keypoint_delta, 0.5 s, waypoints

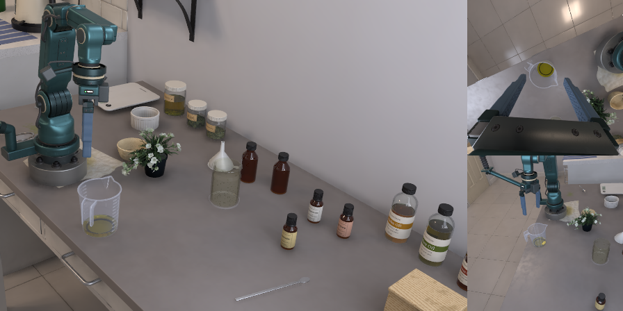R -262 589 1121, -3 99 -12, -24 11 97, 80. Camera 1562, 4 46 88, 100 -9 0

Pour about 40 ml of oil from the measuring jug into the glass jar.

R514537468552499518439494443
